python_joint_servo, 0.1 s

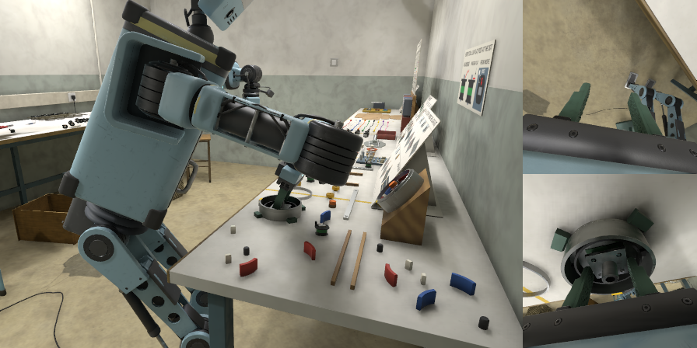R joints 98 29 -93 117 91 -78 112, 318 -49 29, -33 16 -93, -44 -90 0, 51. L joints 110 110 -79 136 -84 93 -146, 265 463 169, -1 0 -100, 12 -99 0, 58. Torso joints 414. Base. Camera 189 -965 385, 8 96 -28, 100 -8 0
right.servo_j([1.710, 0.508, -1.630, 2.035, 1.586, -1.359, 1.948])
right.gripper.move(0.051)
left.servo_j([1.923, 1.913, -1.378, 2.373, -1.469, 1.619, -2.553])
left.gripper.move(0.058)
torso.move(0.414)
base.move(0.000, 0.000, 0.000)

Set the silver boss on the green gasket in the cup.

right.servo_j([1.697, 0.506, -1.639, 2.026, 1.569, -1.350, 1.942])
right.gripper.move(0.030)
